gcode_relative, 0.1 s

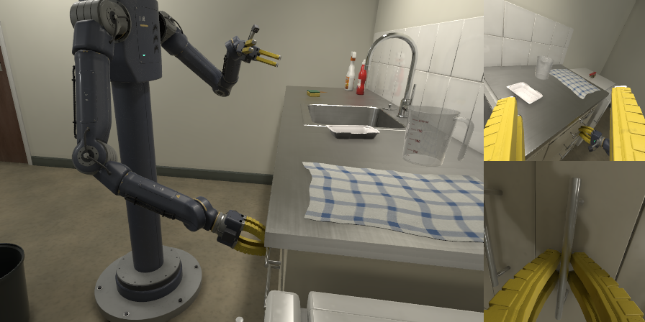R 649 -437 35, 94 2 -34, 34 1 94, 9. L 554 70 554, 68 -73 -7, -65 -65 40, 110. Camera 698 -1207 586, -17 92 -35, 98 19 2

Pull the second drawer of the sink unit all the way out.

T1 G91 G1 X-19.7 Y-0.9 Z-0.1 A0.0 B0.0 C0.0 S2.1
T2 G91 G1 X0.1 Y-0.9 Z0.0
